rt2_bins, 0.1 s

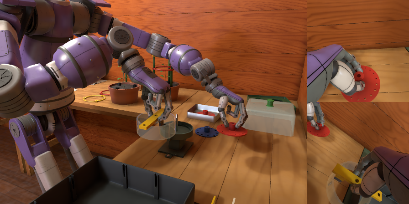R 500 -86 204, 0 0 -100, 100 2 0, 17, tips 15 31 124, 24 62 125, 6 63 125, -10 43 56. L 670 137 124, 13 -46 -88, -96 -28 0, 17, tips 16 -33 123, 23 -64 125, 6 -64 124, -10 -42 56. Base. Camera 779 -630 434, -45 84 -30, 88 47 -1

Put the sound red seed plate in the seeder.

0 128 128 128 128 128 128 250 128 128 128 128 128 128 128 128 128 128 128 128 119 127 140 129 128 134 251 128 127 128 128 129 128 128 129 128 128 128 128 128 128 128
